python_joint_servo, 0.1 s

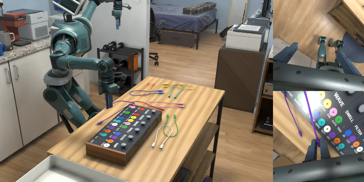R joints 92 85 -86 60 -91 95 116, 368 -674 957, 4 3 -100, 63 -78 0, 11. L joints -20 126 52 115 -48 97 -130, 331 251 1153, 0 0 -100, 0 -100 0, 110. Torso joints 357. Base. Camera 546 -1992 1621, -3 91 -41, 100 4 1
right.servo_j([1.613, 1.479, -1.498, 1.044, -1.583, 1.651, 2.025])
right.gripper.move(0.011)
left.servo_j([-0.350, 2.206, 0.907, 2.003, -0.835, 1.686, -2.267])
left.gripper.move(0.110)
torso.move(0.357)
base.move(0.000, 0.000, 0.000)

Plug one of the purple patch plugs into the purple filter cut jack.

right.servo_j([1.618, 1.443, -1.453, 0.821, -1.500, 1.592, 2.088])
right.gripper.move(0.000)
